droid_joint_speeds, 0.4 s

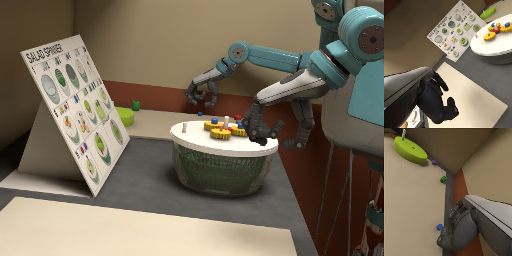R joints -45 17 72 100 47 -57 5, 27 -688 39, 0 0 -100, 46 -89 0, 13, tips 17 27 107, 17 67 108, 6 44 74. L joints 61 13 -43 74 57 -76 -16, 571 47 175, 0 0 -100, -57 82 0, 10, tips 18 -29 107, 18 -65 108, 7 -44 74. Torso joints 427. Base. Camera 1218 541 402, -67 -70 -25, -74 66 11

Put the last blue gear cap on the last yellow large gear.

[0.09, -0.02, -0.11, -0.16, -0.08, 0.15, -0.07, 0.87, 0.000, 0.000, 0.000, 0.000, 0.000, 0.000, 0.000, 0.000, 0.000, 0.00, 0.00, 0.00, 0.00, 0.00, 0.00, 0.00, 0.90, 0.000, 0.000, 0.000, 0.000, 0.000, 0.000, 0.000, 0.000, 0.000, 0.000, 0.000, 0.000, 0.000]
